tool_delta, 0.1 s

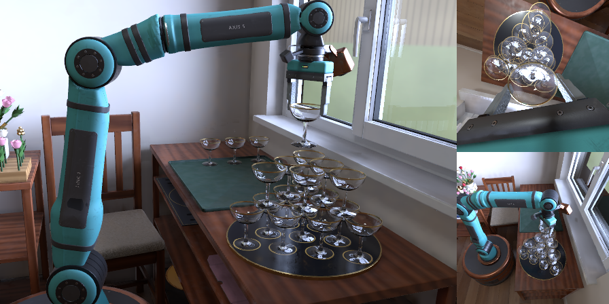R 210 170 1136, 0 100 1, -76 0 65, 86. Base. Camera 1295, 1 25 97, 100 -3 0

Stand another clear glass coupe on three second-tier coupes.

R508442505501501501496 B500500500
